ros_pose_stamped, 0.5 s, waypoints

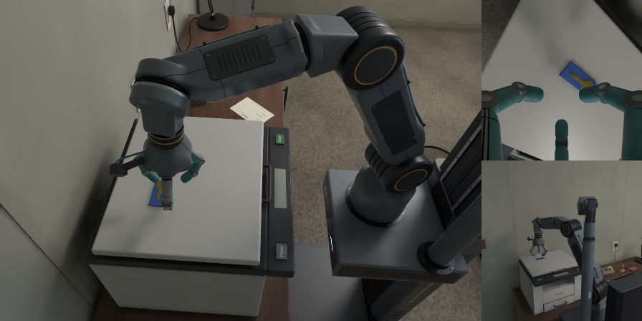R 573 163 378, 9 -2 -100, 13 -99 3, 51, tips 0 -34 135, 29 16 135, -29 16 135. Camera 420 573 960, 2 -64 -76, -100 -6 2
pose: {position: {x: 0.5732, y: 0.1625, z: 0.3778}, orientation: {x: 0.997, y: 0.068, z: 0.044, w: 0.013}}
gripper: {position: 0.0506}
thumb: {thumb_x: 0.0000, thumb_y: -0.0340, thumb_z: 0.1349}
index: {index_x: 0.0286, index_y: 0.0163, index_z: 0.1348}
middle: {middle_x: -0.0286, middle_y: 0.0163, middle_z: 0.1348}

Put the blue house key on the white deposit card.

pose: {position: {x: 0.5976, y: 0.1524, z: 0.3771}, orientation: {x: 0.999, y: -0.016, z: 0.031, w: -0.010}}
gripper: {position: 0.0512}
thumb: {thumb_x: 0.0000, thumb_y: -0.0343, thumb_z: 0.1348}
index: {index_x: 0.0290, index_y: 0.0167, index_z: 0.1350}
middle: {middle_x: -0.0291, middle_y: 0.0167, middle_z: 0.1350}
